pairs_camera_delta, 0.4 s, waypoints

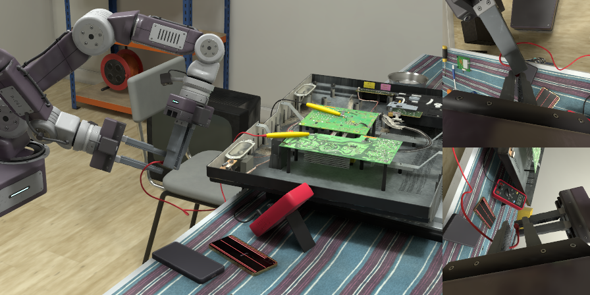R -135 31 1633, 94 31 12, 32 -95 -3, 26. L -108 34 1618, -32 95 3, 54 15 83, 9. Camera 866, 1 -92 -39

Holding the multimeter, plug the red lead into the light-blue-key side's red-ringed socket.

R: position x=+0 y=+0 z=+0 rotation rx=+0.0 ry=+0.0 rz=-0.1 grip=-26 | L: grip=-9
